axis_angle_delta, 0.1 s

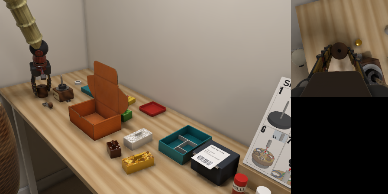R 606 260 43, 22 36 -91, 85 -52 0, 55. Base. Camera -283 -847 625, 80 43 -43, 48 -88 2

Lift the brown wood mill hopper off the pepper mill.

position: 0.0 -0.1 0.0; rotation: -0.69 0.71 0.09 0.1; gripper: 6.7
base: 0.0 0.0 0.0
